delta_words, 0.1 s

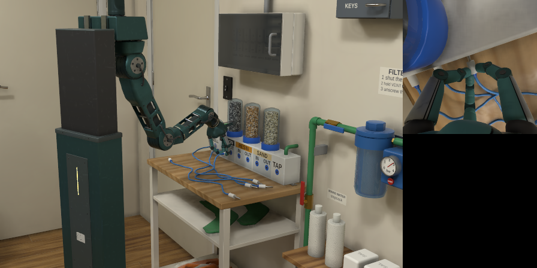R 105 611 2259, 28 95 15, -31 24 -92, 6, tips 0 -6 148, 18 10 153, -6 4 148. Base. Camera 662, 0 23 97, 100 0 0

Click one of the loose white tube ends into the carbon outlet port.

R right 11 up 4 away 6 tipaway 4 tipright 7 open 40t500529476i452473452m536479459 B500500500
